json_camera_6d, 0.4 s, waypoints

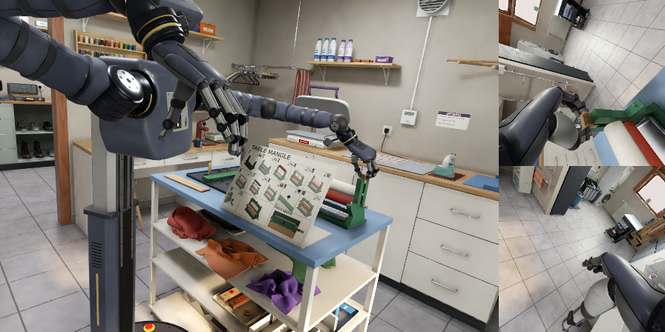R -72 -39 467, -10 96 24, 96 16 -24, 96, tips 15 -12 123, 21 106 124, 4 106 125, -13 107 122, -28 104 102. L 443 34 1218, 23 84 49, -66 -23 72, 24, tips 14 -28 124, 25 -66 125, 7 -67 125, -10 -43 56, -22 -41 51. Base. Camera 499, 10 -97 -24
{"right": {"position": [-0.072, -0.039, 0.467], "rotation": [0.269, -0.209, 0.940, 0.958, 0.158, -0.239], "gripper": 0.096, "thumb": [0.015, -0.012, 0.123], "index": [0.021, 0.106, 0.124], "middle": [0.004, 0.106, 0.125], "ring": [-0.013, 0.107, 0.122], "little": [-0.028, 0.104, 0.102]}, "left": {"position": [0.443, 0.034, 1.218], "rotation": [-0.715, 0.490, -0.499, -0.659, -0.234, 0.715], "gripper": 0.024, "thumb": [0.014, -0.028, 0.124], "index": [0.025, -0.066, 0.125], "middle": [0.007, -0.067, 0.125], "ring": [-0.010, -0.043, 0.056], "little": [-0.022, -0.041, 0.051]}, "base": [0.000, 0.000, 0.000]}

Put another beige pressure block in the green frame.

{"right": {"position": [-0.072, -0.039, 0.467], "rotation": [0.269, -0.209, 0.940, 0.958, 0.158, -0.239], "gripper": 0.096, "thumb": [0.015, -0.012, 0.123], "index": [0.021, 0.106, 0.124], "middle": [0.004, 0.106, 0.125], "ring": [-0.013, 0.107, 0.122], "little": [-0.028, 0.104, 0.102]}, "left": {"position": [0.442, 0.036, 1.219], "rotation": [-0.690, 0.499, -0.525, -0.686, -0.220, 0.693], "gripper": 0.009, "thumb": [0.017, -0.056, 0.113], "index": [0.022, -0.052, 0.120], "middle": [0.005, -0.053, 0.120], "ring": [-0.010, -0.042, 0.056], "little": [-0.021, -0.041, 0.051]}, "base": [0.000, 0.000, 0.000]}
